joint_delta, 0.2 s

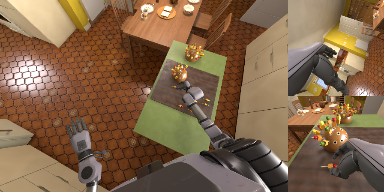R joints -17 27 99 10 -43 83, 433 -428 50, 38 43 -82, 55 -82 -18, 15, tips 15 26 124, 22 68 125, 5 43 74, -11 40 66, -27 38 60. L joints -49 23 130 -83 -24 71, 331 315 261, 68 42 -61, -73 29 -62, 96, tips 15 12 123, 26 -105 124, 5 -106 125, -16 -106 122, -40 -102 103. Torso joints 636. Base. Camera 209 -19 840, 29 -11 -95, -35 -94 0

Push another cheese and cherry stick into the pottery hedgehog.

R514481469500518471500t500500500i500500500m500500500r500500500l500500499 Lm500500500 B500500500
